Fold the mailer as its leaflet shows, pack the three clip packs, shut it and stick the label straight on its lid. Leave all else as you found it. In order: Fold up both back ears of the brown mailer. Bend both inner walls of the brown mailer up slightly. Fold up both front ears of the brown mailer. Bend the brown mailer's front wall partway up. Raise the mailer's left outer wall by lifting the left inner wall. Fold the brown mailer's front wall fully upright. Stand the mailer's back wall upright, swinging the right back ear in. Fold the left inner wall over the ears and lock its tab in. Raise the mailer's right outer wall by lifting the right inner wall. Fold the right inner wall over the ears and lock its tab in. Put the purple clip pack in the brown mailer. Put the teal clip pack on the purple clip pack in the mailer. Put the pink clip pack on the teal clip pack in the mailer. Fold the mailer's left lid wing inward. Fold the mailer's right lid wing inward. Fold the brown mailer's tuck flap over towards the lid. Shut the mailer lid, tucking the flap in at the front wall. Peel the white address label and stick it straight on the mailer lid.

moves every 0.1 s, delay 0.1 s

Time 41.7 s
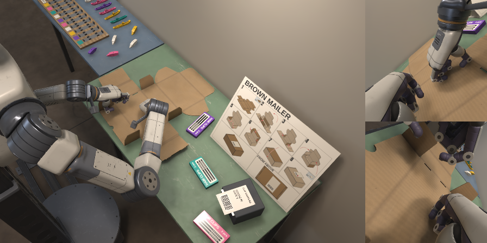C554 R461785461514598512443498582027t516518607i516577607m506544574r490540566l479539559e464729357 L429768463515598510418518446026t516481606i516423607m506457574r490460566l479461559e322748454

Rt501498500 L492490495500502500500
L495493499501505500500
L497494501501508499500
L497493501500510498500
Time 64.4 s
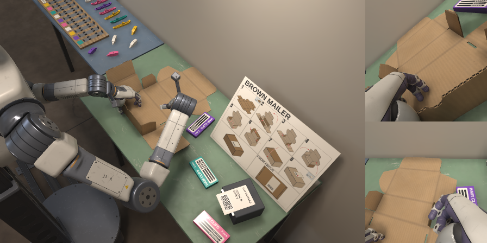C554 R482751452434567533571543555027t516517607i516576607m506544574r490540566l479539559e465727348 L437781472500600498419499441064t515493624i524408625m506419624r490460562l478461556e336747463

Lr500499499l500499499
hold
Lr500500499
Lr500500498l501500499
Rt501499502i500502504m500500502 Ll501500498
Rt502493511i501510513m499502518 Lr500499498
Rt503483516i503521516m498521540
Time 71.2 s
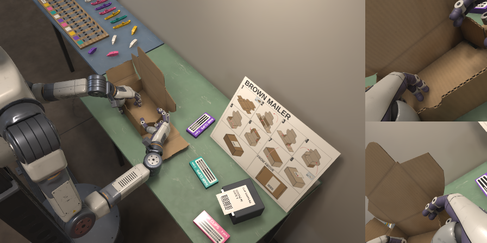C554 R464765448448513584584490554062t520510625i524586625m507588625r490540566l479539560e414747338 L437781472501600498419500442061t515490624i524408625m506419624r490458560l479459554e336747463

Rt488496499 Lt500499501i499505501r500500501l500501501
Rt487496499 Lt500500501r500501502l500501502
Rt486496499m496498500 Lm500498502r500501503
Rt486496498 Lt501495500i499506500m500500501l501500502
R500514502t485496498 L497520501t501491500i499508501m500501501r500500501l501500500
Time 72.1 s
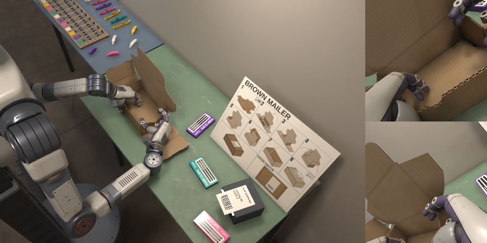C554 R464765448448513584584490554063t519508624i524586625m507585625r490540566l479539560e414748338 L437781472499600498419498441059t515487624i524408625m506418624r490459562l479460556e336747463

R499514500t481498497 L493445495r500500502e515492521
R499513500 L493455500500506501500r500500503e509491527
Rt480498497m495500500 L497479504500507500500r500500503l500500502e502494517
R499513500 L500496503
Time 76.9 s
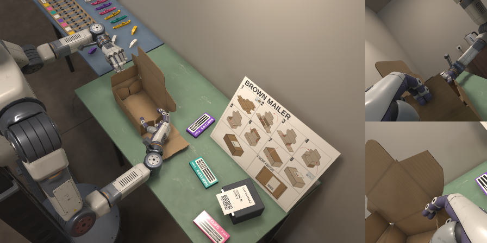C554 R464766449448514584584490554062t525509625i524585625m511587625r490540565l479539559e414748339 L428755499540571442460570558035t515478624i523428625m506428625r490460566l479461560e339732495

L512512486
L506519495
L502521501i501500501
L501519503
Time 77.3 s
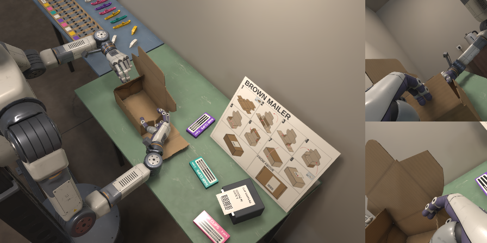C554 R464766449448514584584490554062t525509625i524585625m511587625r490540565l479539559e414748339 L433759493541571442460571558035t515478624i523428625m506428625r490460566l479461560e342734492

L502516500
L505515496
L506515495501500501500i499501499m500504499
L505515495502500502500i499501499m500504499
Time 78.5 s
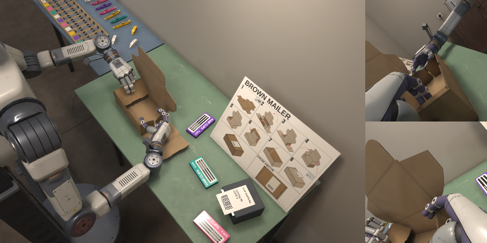C554 R464766449448514584584490554062t525509625i524585625m511587625r490540565l479539559e414748339 L435770489532591474448540576034t516478624i524429625m506429625r490460565l479461558e337735491

L504507497518497498500t500493499m500501500r500500497l501499498
Rt490500500 L504507497517497498500t499495499i500501500l500500498
L504507497514497499500t499498500i499500500m500499501r500500497l500500498
L504506498510498499500t499499500i500499500m500498501r500499498l500499498
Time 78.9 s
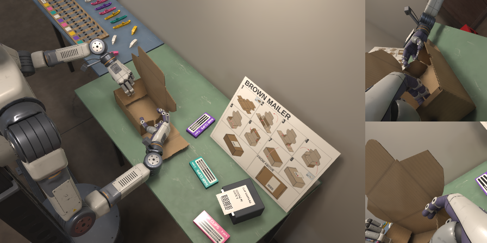C554 R464766449448514584584490554062t525509625i524585625m511587625r490540564l479539558e414748339 L436771489534594498445522580030t516476624i524430625m506432624r490460562l479460556e331734492

R501513500t490501500r500500499 L503505499505499500500t499499500r499499499l500499500
Rm496498501 L503503500502500500500i501499500m500498500r499499501l500500501
Ri500499500l500500499 Lt499498500r500500502l500501502
L502503501t500498500r500500503l500501502
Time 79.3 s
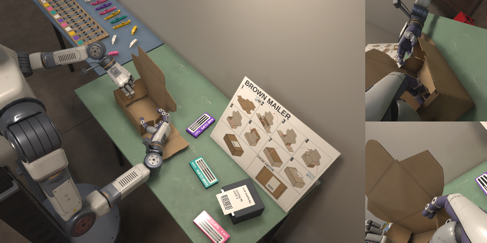C554 R464766449448513584584490554062t525509625i524585625m511587625r490540564l479539558e413748339 L436772488535593511443512581034t515478624i524429625m506430625r490459560l479459554e329735491

Rr500500499 Lt500496500i500501500l501501502
L502503502500500501500t501488498i499505500m500504499
L501503503501500501500t502478494i499510498m500509497r500500499l500499499
Ri500501500 L501503503501500502500t502478494i499510498m500509497r500500497l500499498
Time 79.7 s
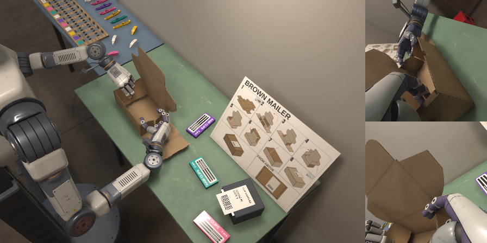C554 R464766449448514584584490554062t526509625i524585625m511588625r490540563l479539557e413748339 L436772488535593511443512581034t515478624i524428625m506429625r490459563l479461557e329735491

Rt490500500m495498500 L501502502501500502500t502479494i499511497m500508498
Rr500500501 L501501502502500502500t502480494i499509498m500506498r500500497l500499498
Lt502480494i499508498m499506498r500499498l500499498
Rt490502500i500499500m495497500 L502500501502501501500t503481494i499507498m499507498r500499498l500499498
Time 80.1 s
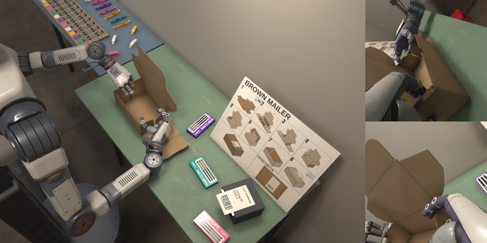C554 R464766449448514584584490554062t526509625i524585625m511587625r490540563l479539557e413748339 L435773490532594514442508581015t515468622i523437623m506438623r490459560l478460555e329734492

Rr500500499 L501501501502501502500t503481494i499507499m500507499r500499498l500499498
Lt503481493i499507498m500507498
Rt490501500m495498500 L502501500501500501500t503481493i500506499m500507498r500499498
Rt489500500i500501500 L502500500t503480492i500507498m499508497l501500499
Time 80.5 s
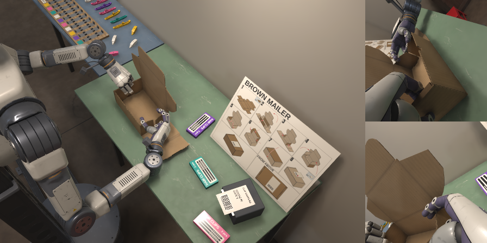C554 R464766449448514584584490554062t526509625i524585625m511587625r490540563l479539557e413748339 L434773491531594517443504582005t515462622i522442623m506442622r490458558l478458552e329733493

L502498499
Rr500500501 L503498499t503479492i499508498m500510497
Rl500500501 L503498500m500510496
Li498508497
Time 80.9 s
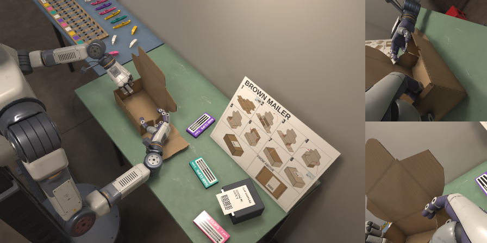C554 R464766449448514584584490554062t526509625i524585625m511587625r490540563l479539557e413748339 L434773491530594518443503582004t515462622i523443623m506443623r490458556l479458551e329733493

Lt502478491
L502500500
Rl501500499
Lt502480491
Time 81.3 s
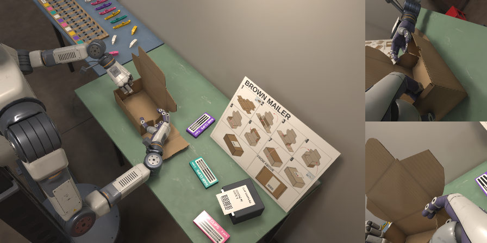C554 R464766449448514584584490554062t526509625i524585625m511587625r490540564l479539558e413748339 L434772491530594518443503582004t515462623i522443624m506443623r490458556l479458551e329733493

L502502500t502484494i500505498m500507497
Rt490501499r500501499 L502504500t502487495i500504499m500506497
L502506501t501489496i500503499m500505498
L502508500t501490496i500502499m499504498
L502511500t501491497
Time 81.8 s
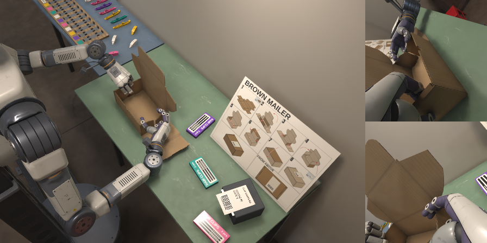C554 R464766449448514584584490554061t526510624i524585625m511587625r490541563l479539557e413748339 L434773491531594518443503582005t515463623i523443624m507443623r490458556l479458551e329733493

Rt489498500 L502514501t501491498i500501500m499503499
Rr500500501l500500501 L502516501t501492498
L501518501m500501500
L501520502t502491497
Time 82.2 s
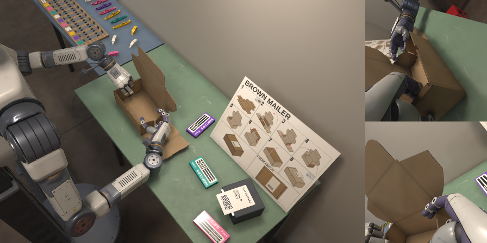C554 R464766448448514584584490554061t526511624i524585625m511588625r490541563l479539557e414748339 L435774491532593518443504582006t514464623i523443624m505444623r490457555l478458551e329734492

L500521502
Rr500499501 L500521502
R501514502l500500501
hold
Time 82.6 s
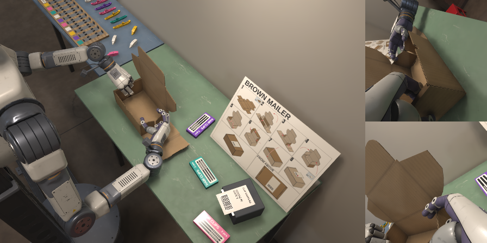C554 R464766448448513584584489554061t526511624i524585625m511588625r491540564l479539558e414748339 L435775491533593519443503582006t514465623i523444624m506444623r490457554l478458551e329734492

hold
R500513504t492497500m497498500 L500517502t501492498r500500501
R498512506i500501500e501500499 L499515502t501497499
R496510510t492495500i500503500m496500500r500500501e502500500 L500513502t500501500i500499500m500499500
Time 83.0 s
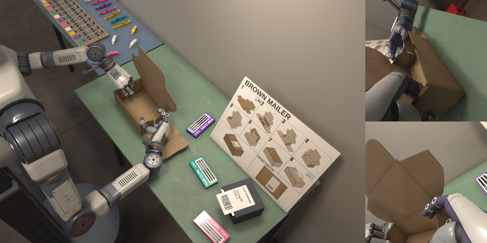C554 R464766449448513584584490554061t526510624i524585625m511588625r491540565l479539559e414748339 L435775491532593519443503582006t514465623i523444624m506444623r490457554l478458551e329734492

R495505511t492494500i500504500m496501500l500500501 L500511502t500503500i500497500m500497500
R496494509 L499509502t500504500i500495500m500495500r500500501
R499483505499499500500t490497500m496500501 L499506502t501513500i500486501m500486501r500501502l500501503
R506477494495494496500t491499500m497499501 L499496502t501513501i501486502m500486502r500502508
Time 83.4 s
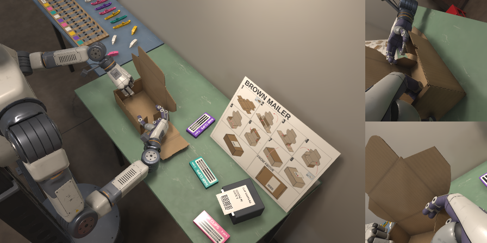C554 R462764452447515584584491554070t520504624i524589625m508590625r491540566l479539560e415747338 L435775491531593518443503582014t514469624i523440624m506440623r490457554l478458551e329734492

R512477482491489491500t496500500 L499484502r500504510l501502506
R516483475488486488500 L501468502t500504500i500495500m501495501r500502509l500501504
R516488474487485486500t501501500 L501461500499500501500i500498500r500500504l500500503
R516491475487484485500 L501473499498500504500r500500502l500500502
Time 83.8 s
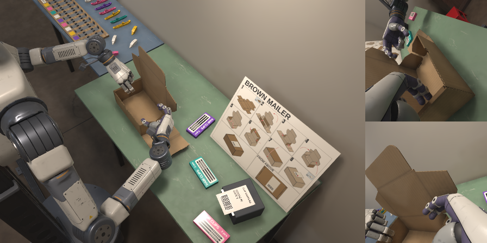C554 R466756445439531573574489566070t514504624i524589625m506589626r491540566l479539560e431741327 L435768492530594517443503582039t515481624i524427626m506427625r490460563l479460556e329732495

R515492476488483485500 L502487499496499507500i500499500m500499500r500500501
R514495479491483484500 L504494497494499510500
R513496482494483483500 L506493495492499513500l500500501
R511498485498483482500 L508492493492498514500
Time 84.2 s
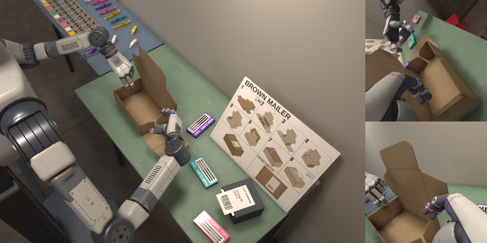C554 R472754434435557550553486584070t515504624i524589625m506589626r491540566l479539560e447731321 L435760491521597512442502581040t515481624i524426625m506426625r490460565l478460558e335729498

R510500488501483482500 L511493488493498512500
R509502490503483482500 L516501478499497504500l501501501
R508502492504483482500 L520510471504496495500
R507502492505483482500 L515520475505496493500
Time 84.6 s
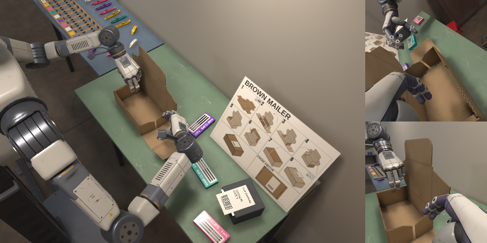C554 R477754428442574534524475594070t515504624i524589625m506589626r491540566l479539560e454727322 L440758485506600505439500579040t515481624i524426625m506426625r490460566l478460559e346728498

R506502492505483482500 L509526485504498494500
R506503493505483482500 L504530494
R507503493504483482500 L501531499
R507503492505483482500 L500531501
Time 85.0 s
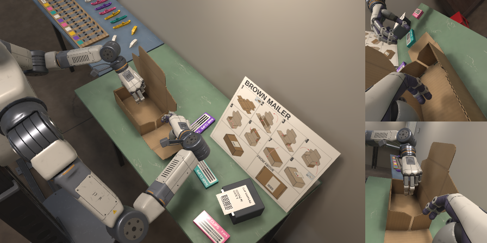C554 R481756424458587527488465593070t515504624i524589625m506589626r491540566l479539560e457726325 L445769477514599511436501577040t515481624i524426625m506426625r490460566l479461560e346733492

R507504492505483482500 L500529500
R507506491505483482500 L499523500
R507510490506484484500 L499517500
R508525488508489492500 L500509500
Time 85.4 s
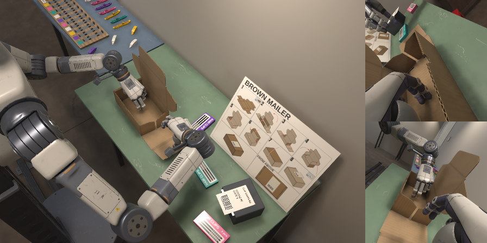C554 R484757420474593525459466585070t515504624i524589625m506589626r491540566l479539560e460724326 L445780478514598511436501577040t515481624i524426625m506426625r490460566l479461560e345735489

R510540487510494499500
R507541492509497503500
R503532497506499503500 Li501497501
R501522501504500502500
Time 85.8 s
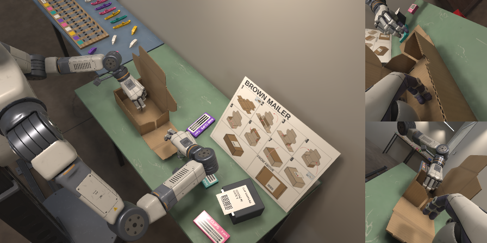C554 R488773416475590536448456573070t515504624i524589625m506589626r491540566l479539560e457728329 L445780477515598510436502577040t515481624i523428625m506426625r490460566l479461560e344736489

R501514501502500502500
R501507501 Lt501499501i500496502
Rt500499500
R500504501t500498500
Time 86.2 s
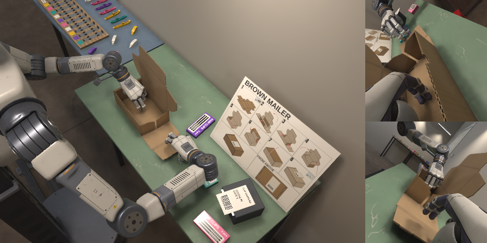C554 R488777416473588538449453572068t515506624i524589625m506589626r491540566l479539560e456730331 L445780477515598510436502577039t515481624i524427625m506426625r490460566l479461560e344736489

Li501495501
L500509501i501494501
Rt500497501 L500510501
L499512501
Rt500496500 L499513501i501493501
hold
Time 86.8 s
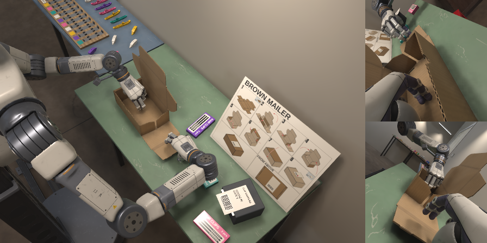C554 R488776416474589538449454572068t515506625i524589625m506589626r491540566l479539560e456730331 L445780477515598510436502577039t515481625i523428626m506426625r490460566l479461560e344736489

Li501493500
Li501492500
Rt500495500 Lt501500499
hold
R500505502501500501500 Lt502501500
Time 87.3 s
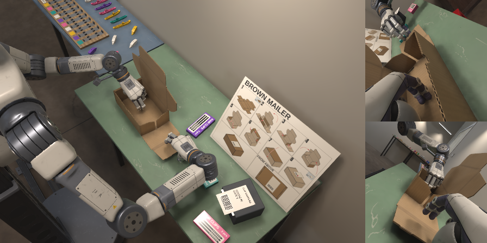C554 R488776416474589538449454572068t515506625i524589625m506589626r491540566l479539560e456730331 L445780477515598511436501577039t515480624i524426625m506426625r490460566l479461560e345736489

R498505505503500502500t500495499 L500513501
R494505509504500504500t500495499 L500514501i501492502
R490506514507501506500
R488506518509501508500
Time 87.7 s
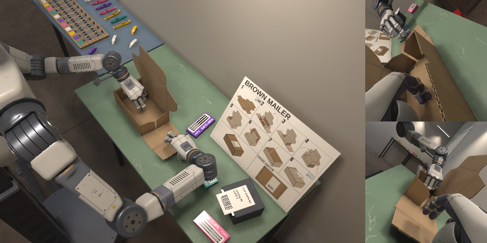C554 R486776417472587541449451571072t515502624i524589625m506589626r491540566l479539560e456731332 L445780477515598510436502577039t515481624i524427624m506426625r490460566l479461560e345736489

R486504521512500509500t501499500
R485501523513500510500 Li501491502
R487491520512500509500 Li501490502
R491479516509500507500e496504503 L499514501
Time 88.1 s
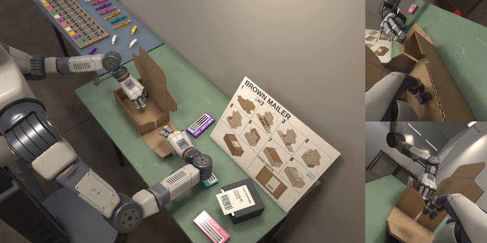C554 R480775425464576554456435562071t515503624i524589625m506589626r491540566l479539560e452735338 L445780477515598510436502577039t515481624i524427625m506426625r490460566l479461560e345736489

R494471513506500505500t500500501 Lt502500501i501489502
R494470513504500503500t500501501
R492473515503500502500t500504501
R490475519502500502500 Li501488501
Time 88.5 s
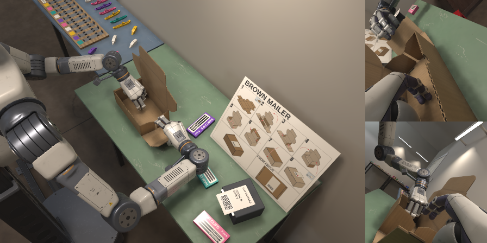C554 R476763431459568561461427556075t515499624i524589625m506589626r491540566l479539560e450736338 L445780477515598510436502577039t515481625i524427625m506426625r490460566l479461560e344736489

R487478522501500502500t499506501
R486482525501500502500t499507500
R485487526502500502500 Li501487501
R484490528t500505500
